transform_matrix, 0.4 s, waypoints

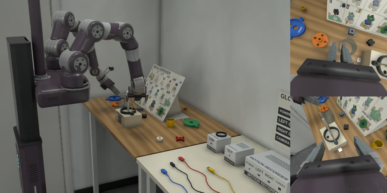R 457 57 186, 26 72 -64, 94 -34 0, 94. L 463 404 129, 66 6 -75, 11 -99 1, 18. Base. Camera -287 -1708 803, 39 87 -30, 91 -41 0
right matrix: 0.223 0.940 0.258 0.457 0.603 -0.341 0.721 0.057 0.766 -0.005 -0.643 0.186; gripper: 0.094
left matrix: 0.742 0.107 0.662 0.463 0.086 -0.994 0.064 0.404 0.665 0.009 -0.747 0.129; gripper: 0.018
base: 0.000 0.000 0.000

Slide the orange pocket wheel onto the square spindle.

right matrix: 0.218 0.943 0.252 0.458 0.606 -0.333 0.723 0.057 0.765 -0.005 -0.644 0.186
left matrix: 0.681 0.326 0.656 0.472 0.233 -0.946 0.227 0.490 0.694 -0.002 -0.720 0.079
